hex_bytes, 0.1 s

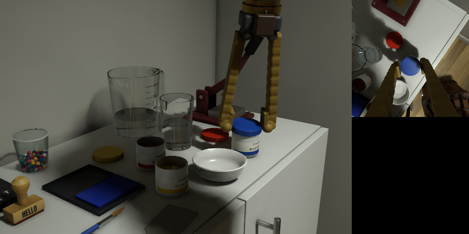R 140 279 780, -5 99 12, 100 5 3, 60. Camera 353, 0 33 94, 100 1 0

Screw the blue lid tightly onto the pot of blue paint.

80F7FE8137D67987FFA8E
